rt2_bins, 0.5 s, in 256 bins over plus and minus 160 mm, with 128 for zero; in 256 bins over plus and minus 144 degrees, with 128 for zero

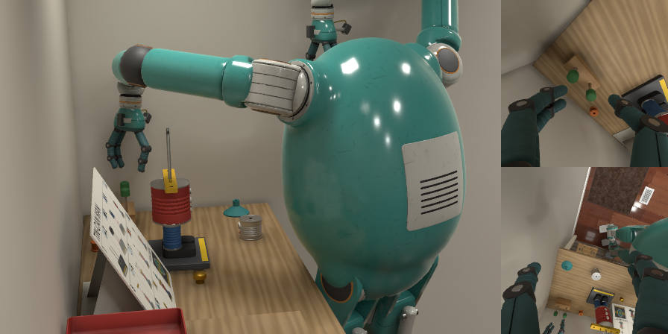R 309 -182 380, 0 -1 -100, -99 17 0, 126, tips 0 -75 146, 12 74 147, -12 74 147. L 574 260 169, -4 14 -99, -95 -30 0, 61, tips 0 44 146, 12 -33 147, -12 -35 147. Base. Camera -1256 1324 745, 75 -60 -27, -63 -78 -2

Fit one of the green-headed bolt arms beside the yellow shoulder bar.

0 128 128 128 128 128 128 0 128 128 128 128 128 128 128 128 128 147 126 124 129 128 124 171 128 120 127 128 132 127 128 134 127 128 128 128
